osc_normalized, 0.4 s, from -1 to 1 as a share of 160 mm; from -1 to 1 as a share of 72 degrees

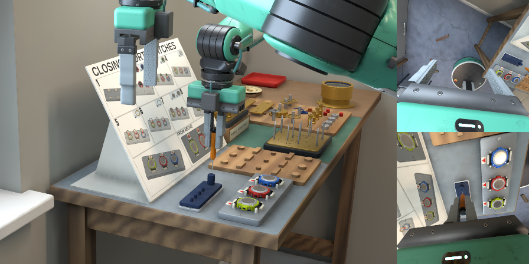R 569 -148 111, 0 0 -100, -98 19 0, 11. L 629 217 309, 0 0 -100, 0 -100 0, 110. Base. Camera 373 1141 545, 17 -94 -30, -98 -19 4

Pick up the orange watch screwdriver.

[-0.215, 0.324, -0.009, 0.000, 0.000, 0.000, 1.00, 0.000, 0.000, 0.000, 0.000, 0.000, 0.000, -1.00, 0.000, 0.000, 0.000]
